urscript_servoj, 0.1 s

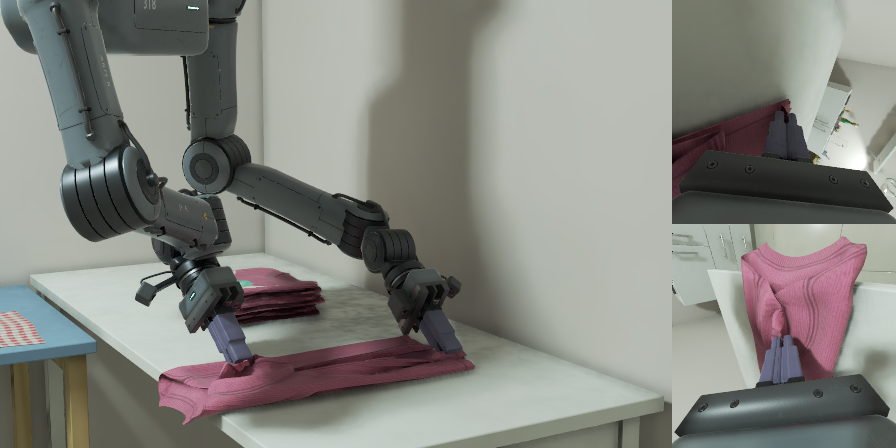R joints 20 13 -99 95 -45 -114 81, 202 -53 38, 59 -37 -71, -62 35 -70, 3. L joints -9 7 -3 83 -38 -19 -95, 465 117 26, 60 -56 -58, 42 -39 82, 4. Torso joints 549. Base. Camera 771 -1363 437, -30 94 -15, 95 31 0
servoj([0.3487, 0.2352, -1.7194, 1.6660, -0.7775, -1.9921, 1.4063]) # right
rq_move(247) # right
servoj([-0.1496, 0.1258, -0.0443, 1.4528, -0.6661, -0.3284, -1.6603]) # left
rq_move(243) # left
set_torso([0.549])
set_base([0.000, 0.000, 0.0000])

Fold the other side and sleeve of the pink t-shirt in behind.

servoj([0.3440, 0.2630, -1.6966, 1.7148, -0.7865, -1.9409, 1.3920]) # right
rq_move(243) # right
servoj([-0.1582, 0.1292, -0.0415, 1.4633, -0.6693, -0.3273, -1.6568]) # left
rq_move(241) # left
set_base([0.000, 0.000, 0.0001])
